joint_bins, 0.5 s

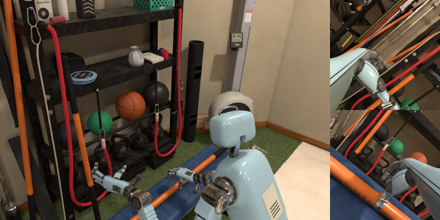R joints 51 42 -56 135 -24 -88 70, 570 -31 505, 25 1 -97, 96 9 25, 67, tips 16 48 128, 25 131 127, 6 131 128, -11 131 122, -27 134 106. L joints 24 43 38 131 36 -44 103, 658 361 809, 69 -72 0, -72 -69 -5, 108, tips 16 -23 127, 25 -155 128, 7 -156 127, -12 -156 123, -28 -156 103. Torso joints 24. Camera -199 936 1660, 59 -65 -47, -73 -68 3

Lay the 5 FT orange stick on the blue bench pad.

150 149 175 138 175 125 114 255 128 112 127 128 143 128 128 144 127 128 144 128 127 142 125 128 128 128 128 128 128 128 254 128 128 128 128 128 128 128 128 128 128 128 128 128 128 128 128
